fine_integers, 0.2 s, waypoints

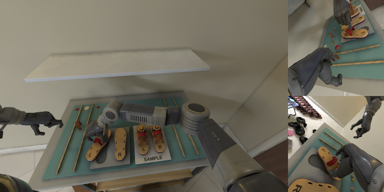R 373 251 118, 0 0 -100, -11 99 0, 37, tips 15 11 125, 15 83 126, 7 43 74, -10 41 66, -21 39 60. L 398 499 139, 0 0 -100, -57 82 0, 41, tips 15 -9 116, 15 -85 117, 6 -43 74, -10 -40 66, -21 -39 60. Base. Camera 116 7 669, 73 4 -68, 5 -100 0
37305,25089,11821,-1660,31333,31,3701,1512,1103,12461,1511,8287,12556,654,4322,7440,-1013,4054,6595,-2111,3881,5963,39766,49946,13927,9446,-29933,-19,4058,1516,-857,11604,1513,-8496,11685,635,-4335,7391,-963,-4031,6618,-2133,-3897,5974,0,0,0

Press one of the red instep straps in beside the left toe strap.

37486,25697,11545,529,31381,11,3745,1560,1131,12435,1514,8313,12556,657,4313,7440,-1017,4060,6591,-2078,3875,5969,39764,49960,13938,9447,-29936,-26,4119,1508,-850,11602,1510,-8490,11689,636,-4335,7402,-969,-3997,6575,-2072,-3910,5914,-5,6,2
